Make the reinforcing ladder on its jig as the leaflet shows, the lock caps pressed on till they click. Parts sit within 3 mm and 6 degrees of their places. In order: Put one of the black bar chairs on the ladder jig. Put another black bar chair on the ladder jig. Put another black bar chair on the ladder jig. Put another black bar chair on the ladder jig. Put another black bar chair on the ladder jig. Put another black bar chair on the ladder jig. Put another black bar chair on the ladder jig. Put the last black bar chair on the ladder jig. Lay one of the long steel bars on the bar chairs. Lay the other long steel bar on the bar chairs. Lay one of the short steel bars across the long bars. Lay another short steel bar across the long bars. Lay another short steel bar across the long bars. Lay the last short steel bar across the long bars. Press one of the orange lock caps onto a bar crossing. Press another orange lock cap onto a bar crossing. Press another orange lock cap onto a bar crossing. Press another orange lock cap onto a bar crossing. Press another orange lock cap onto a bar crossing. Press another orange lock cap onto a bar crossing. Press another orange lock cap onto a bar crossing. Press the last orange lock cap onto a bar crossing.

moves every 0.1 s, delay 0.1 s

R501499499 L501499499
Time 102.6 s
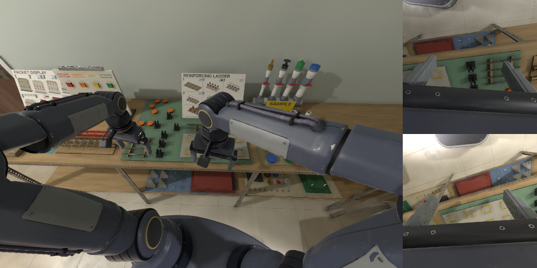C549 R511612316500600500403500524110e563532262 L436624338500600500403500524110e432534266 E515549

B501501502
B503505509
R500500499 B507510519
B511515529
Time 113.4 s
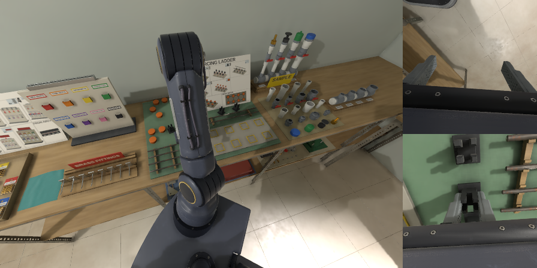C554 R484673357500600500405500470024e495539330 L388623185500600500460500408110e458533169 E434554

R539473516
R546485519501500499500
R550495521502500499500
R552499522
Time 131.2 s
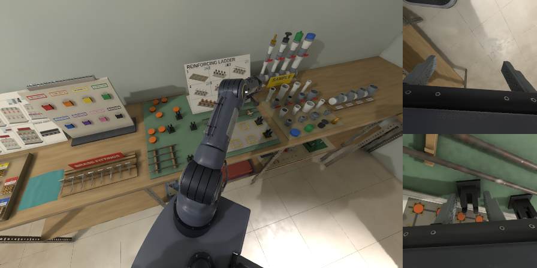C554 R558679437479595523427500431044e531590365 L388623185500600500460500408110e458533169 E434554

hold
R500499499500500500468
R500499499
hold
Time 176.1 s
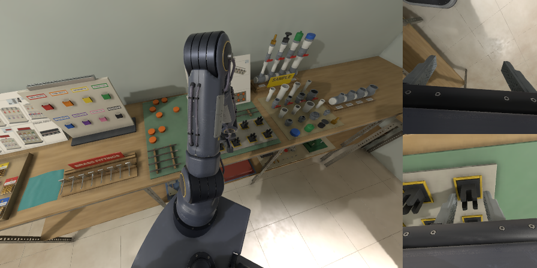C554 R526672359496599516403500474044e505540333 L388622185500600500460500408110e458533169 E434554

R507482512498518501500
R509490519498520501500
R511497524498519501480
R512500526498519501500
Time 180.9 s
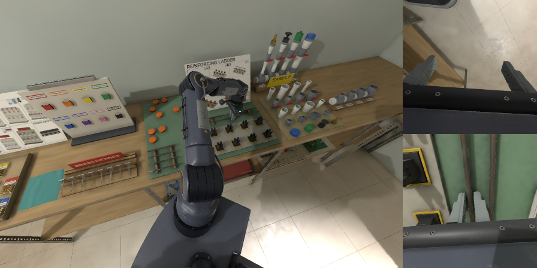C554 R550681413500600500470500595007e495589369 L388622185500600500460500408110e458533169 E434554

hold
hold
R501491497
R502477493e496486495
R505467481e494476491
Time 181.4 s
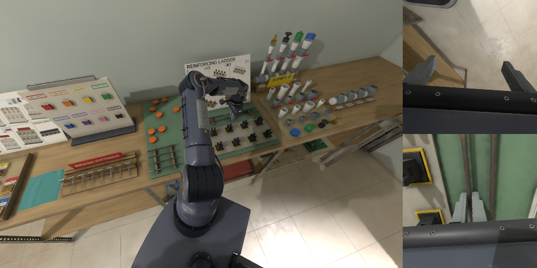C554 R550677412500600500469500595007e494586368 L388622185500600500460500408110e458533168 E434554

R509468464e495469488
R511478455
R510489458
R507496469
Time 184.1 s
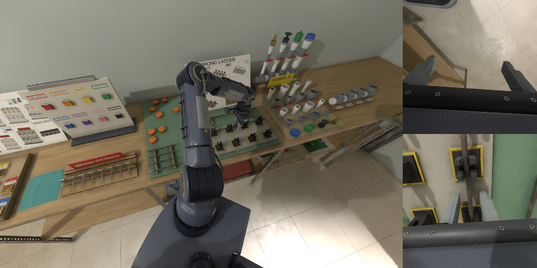C554 R555676394500600500470500595032e494577365 L388623185500600500460500408110e458533169 E434554

R481472508e482486491
R467476514
R455485521
R451494523
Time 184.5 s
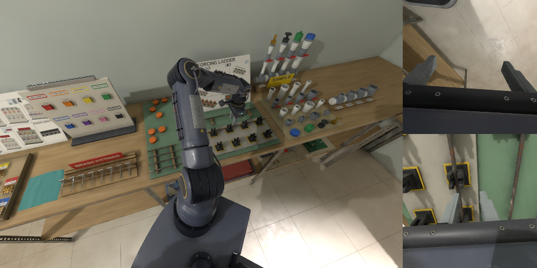C554 R542667400500600500470500595032e485572361 L388623185500600500460500408110e458533169 E434554

R450501523e471505494
R451504522e472509495
R456505520
R464506517
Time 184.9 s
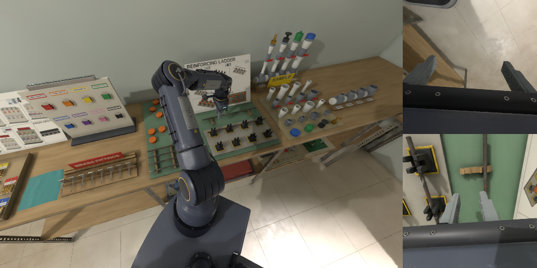C554 R522667408500600500470500595032e474574358 L388622185500600500460500408110e458533169 E434554

R474505512
R488502505
hold
hold
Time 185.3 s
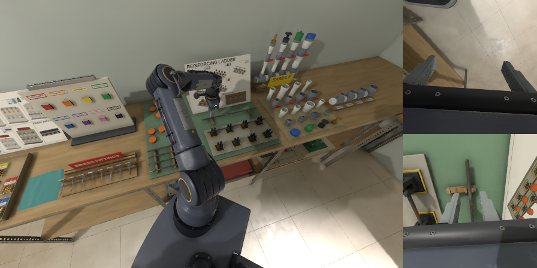C554 R515669412500600500470500595032e471575358 L388622185500600500460500408110e458533169 E434554

hold
R509500502
R519500505
R528501507
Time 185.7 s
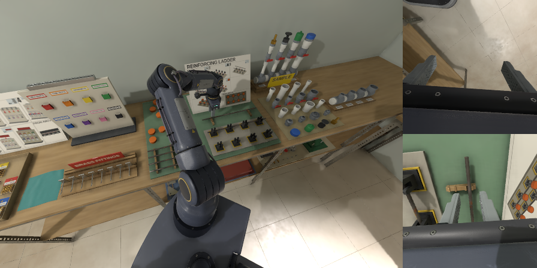C554 R519669413500600500470500595032e473576359 L388622185500600500460500408110e458533169 E434554

R533501509
R540502511
R544503512e531519517
R541509511e530523516
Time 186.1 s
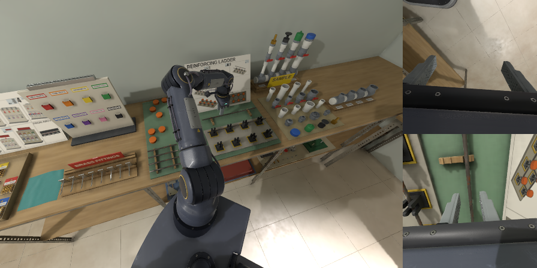C554 R534670418500600500470500595032e484582365 L388622185500600500460500408110e458533169 E434554

R535515509
R526520507
R517520504
R511516502
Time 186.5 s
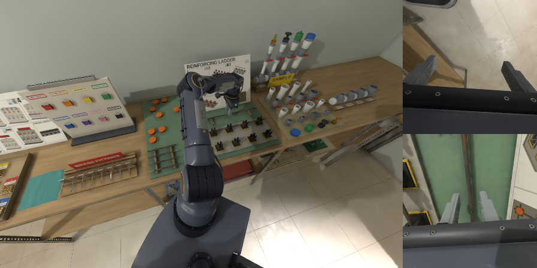C554 R545678421500600500470500595032e494591370 L388622185500600500460500408110e458533168 E434554

R507511501
R503505501
hold
hold
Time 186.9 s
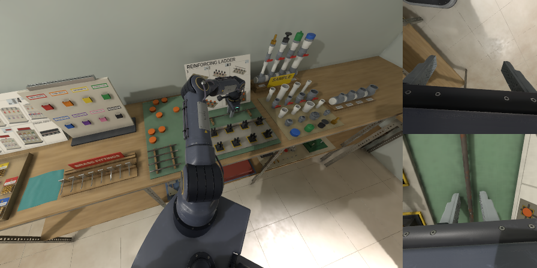C554 R547681422500600500470500595032e496594371 L388622185500600500460500408110e458533168 E434554

R500498498500500500468
hold
hold
hold
hold
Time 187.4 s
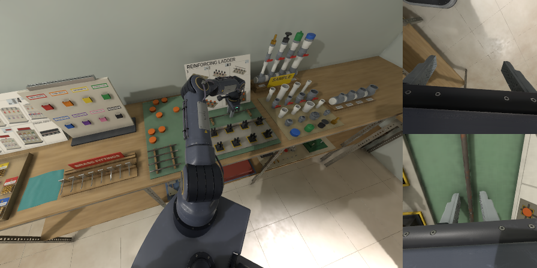C554 R547681422500600500470500595021e496593371 L388622185500600500460500408110e458533169 E434554

hold
hold
hold
R500497499
R501483497
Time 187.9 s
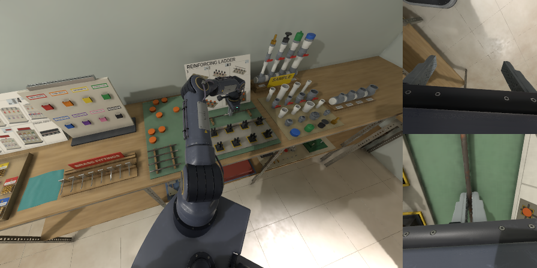C554 R547681422500600500470500595007e496593371 L388622185500600500460500408110e458533168 E434554

R503468492
R507460478e493469490
R510464463e491466487
R513477452e493468487
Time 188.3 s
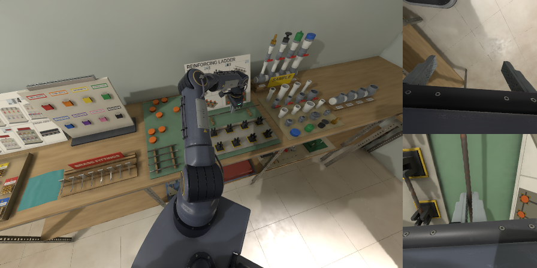C554 R550668414500600500470500595007e493582367 L388622185500600500460500408110e458533168 E434554

R515489446e498472488
R516497441e501475488
R516500442e504479489
R516502442e508483491
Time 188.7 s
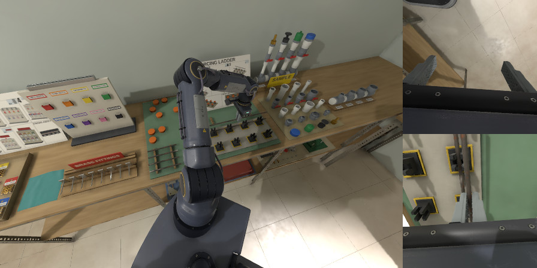C554 R556666391500600501469499595007e493571362 L388622185500600500460500408110e458533169 E434554

R516504443
R513505452
R510505462
R506503478
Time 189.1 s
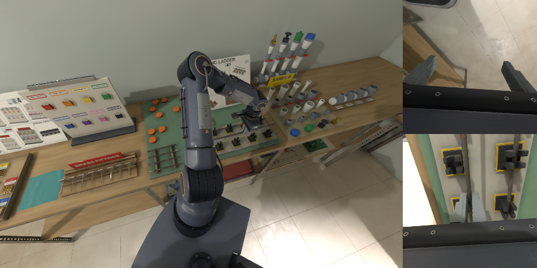C554 R562668372500600500470500595007e498566359 L388622185500600500460500408110e458533169 E434554

R503501492
hold
hold
hold
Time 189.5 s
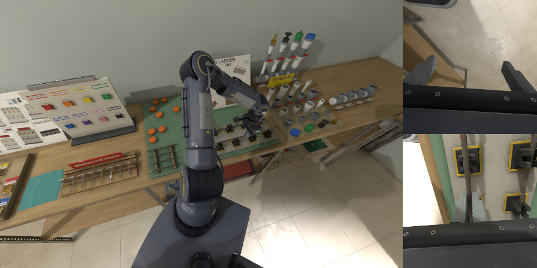C554 R563668370500600500470500595007e499566359 L388622185500600500460500408110e458533169 E434554

hold
hold
R499499500
hold
R500499499
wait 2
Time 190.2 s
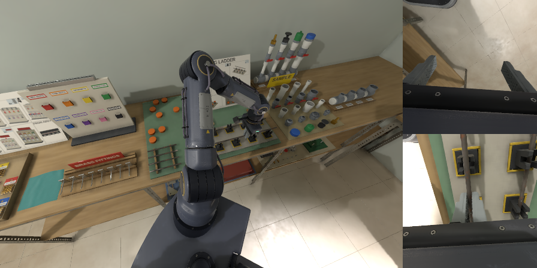C554 R562668370500600500470500595007e499566359 L388622185500600500460500408110e458533169 E434554

R500505499
R500510499
R500513499
R501512500500501500500
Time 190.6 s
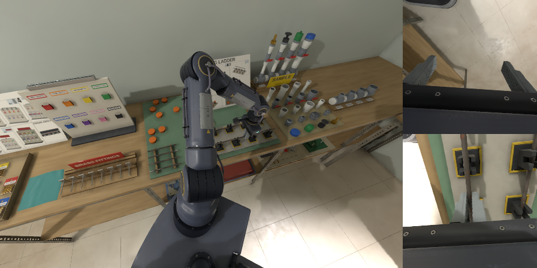C554 R562671370500600500470500595007e500568360 L388622185500600500460500408110e458533169 E434554

R501511499
R500509500
R500505499
R500502499
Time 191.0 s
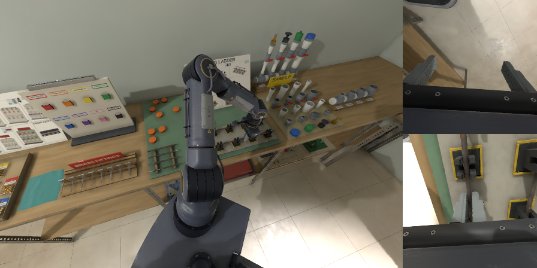C554 R562676370500600500470500595007e501570362 L388622185500600500460500408110e458533169 E434554

hold
hold
R500500499500500500525
hold
hold
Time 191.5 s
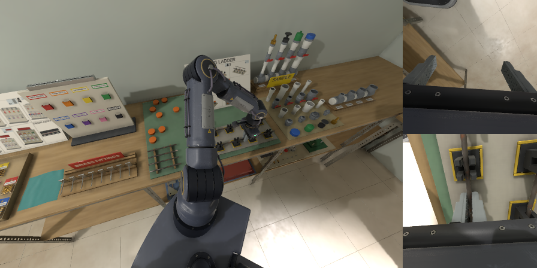C554 R562676370500600500470500595012e501570362 L388623185500600500460500408110e458533169 E434554

hold
hold
hold
R497492499e494497498
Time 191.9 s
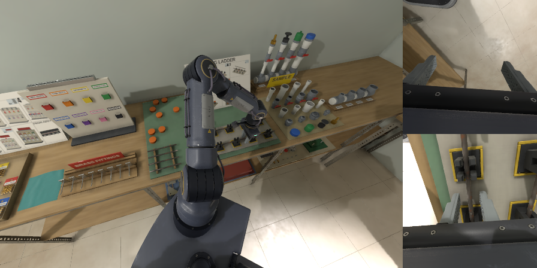C554 R562676370500600500470500596032e501570362 L388622185500600500460500408110e458533169 E434554

R492479499
R479473497
R463477495
R452486494
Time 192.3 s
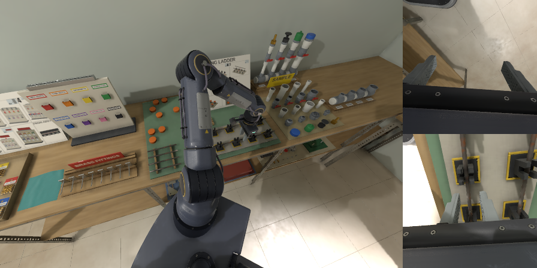C554 R554668369500600500470500595032e493562356 L388622185500600500460500408110e458533169 E434554

R447494493e463480476
R446498493e463485477
R445500493e463488475
R447500493e465490474
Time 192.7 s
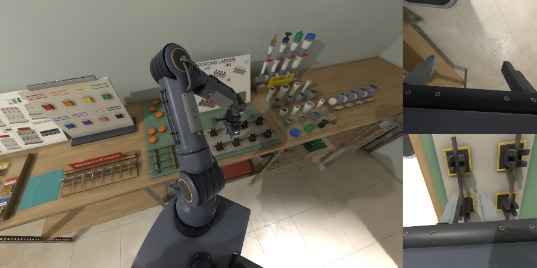C554 R532666366500600500470500596032e478555345 L388623185500600500460500408110e458533169 E434554

R446500493e464492472
R445499493e464494470
R447500493e465497469
R446500493e465499467
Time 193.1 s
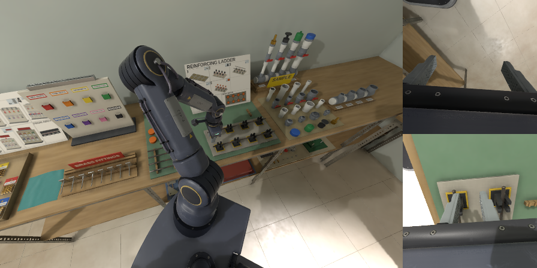C554 R510666363500600500470500596032e463552333 L388622185500600500460500408110e458533169 E434554

R447499494e466501466
R446499493e468503464
R446500493e470505463
R446500493e473506463
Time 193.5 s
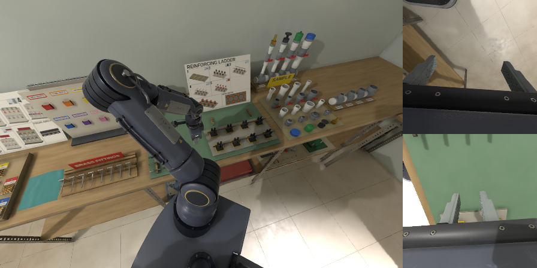C554 R487666360500600500471500596032e450553318 L388623185500600500460500408110e458533169 E434554

R447499494500499501500e476507464
R447500494
R448501494
R447502494
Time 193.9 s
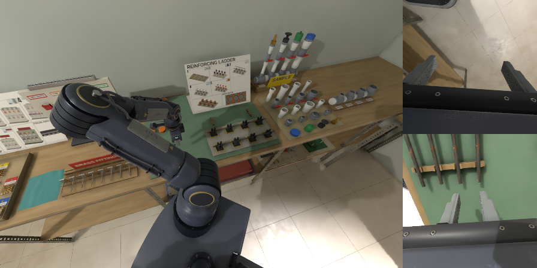C554 R465666357500600500470500595032e441557303 L388623185500600500460500408110e459533169 E434554

R446504494
R452506494e484516476
R462506495
R475504497
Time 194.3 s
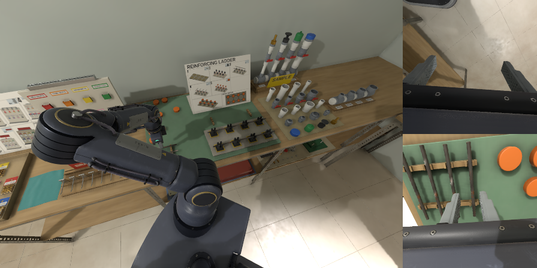C554 R445668355500600500470500595032e435563293 L389623185500600500460500408110e459533169 E434554

R489502499
hold
R501500500
hold
hold
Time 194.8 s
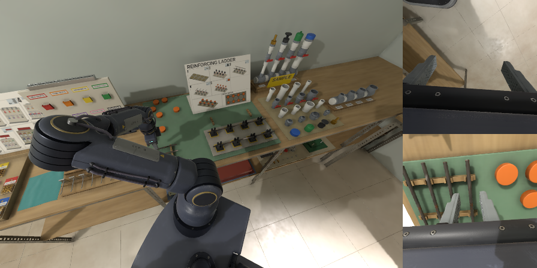C554 R442669354500600500470500595032e434564292 L389623185500600500460500408110e459533169 E434554

hold
hold
R502499500
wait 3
R505509502
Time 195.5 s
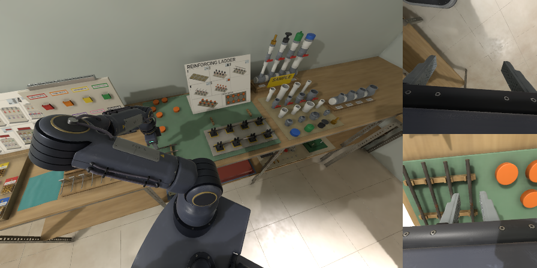C554 R442669354500600500470500595032e434564292 L389623185500600500460500408110e459533169 E434554

R509517503
R512523504
R512523503
R510519503
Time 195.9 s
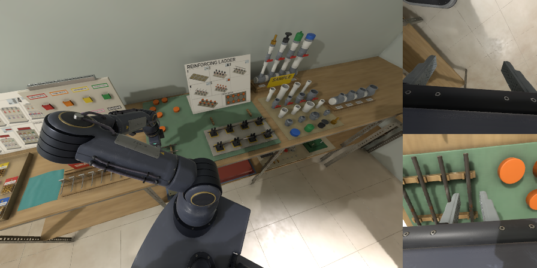C554 R446678356500600500470500595032e433567299 L389623185500600500460500408110e459533169 E434554

R507513502
R504506501
R503502500
hold
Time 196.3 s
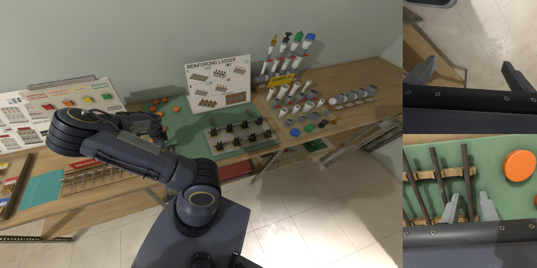C554 R448681356500600500470500595032e432569302 L389623185500600500460500408110e459533169 E434554

R501499500500500500468
hold
hold
R500500500
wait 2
